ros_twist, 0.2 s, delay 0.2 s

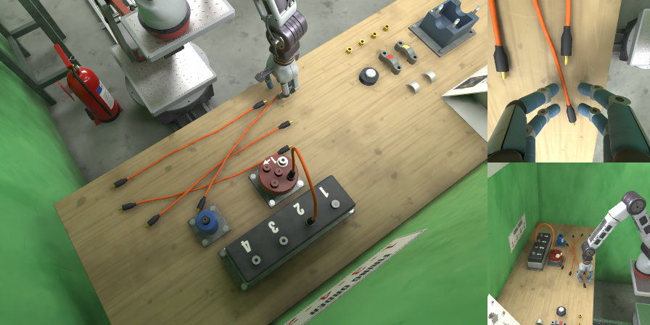R 727 157 31, 0 3 -100, -100 -3 0, 28, tips 18 -22 146, 18 22 146, -18 22 146, -18 -22 146. Base. Camera 1145 -248 926, -29 18 -94, 56 83 -2

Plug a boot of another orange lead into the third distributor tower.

twist: {linear: {x: 0.003, y: 0.005, z: -0.034}, angular: {x: 0.00, y: 0.00, z: 0.04}}
gripper: {position: 0.019}
thumb: {thumb_x: 0.000, thumb_y: 0.007, thumb_z: 0.000}
index: {index_x: 0.000, index_y: -0.007, index_z: 0.000}
middle: {middle_x: 0.000, middle_y: -0.007, middle_z: 0.000}
ring: {ring_x: 0.000, ring_y: 0.008, ring_z: 0.000}
cmd_vel: {linear: {x: 0.000, y: 0.000}, angular: {z: 0.00}}
